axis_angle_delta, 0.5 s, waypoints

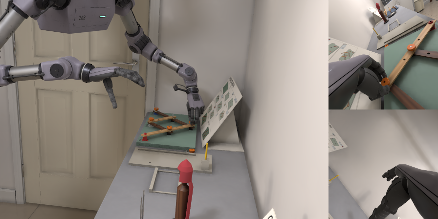R 351 -149 346, 70 8 -71, 60 48 64, 96, tips 15 -12 123, 26 105 124, 5 106 125, -16 106 122, -40 102 103. L 329 473 65, 0 2 -100, -69 72 1, 18, tips 15 -31 124, 22 -65 125, 5 -64 125, -12 -43 56, -28 -40 51. Base. Camera 1007 -1144 690, -44 84 -31, 88 48 6

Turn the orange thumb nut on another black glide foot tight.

right position: 0.0 0.0 0.1; rotation: 0.02 0.27 -0.96 0.8; index: 0.0 0.0 0.0; middle: 0.0 0.0 0.0; ring: 0.0 0.0 0.0
left position: 0.2 0.1 0.0; rotation: -0.01 0.01 -1.00 60.3; gripper: 0.3; thumb: 0.1 -1.5 -0.4; index: -0.1 0.9 -0.2; middle: 0.0 0.6 -0.2; ring: 0.0 0.0 0.0; little: 0.0 0.0 0.0
base: 0.0 -0.1 0.0
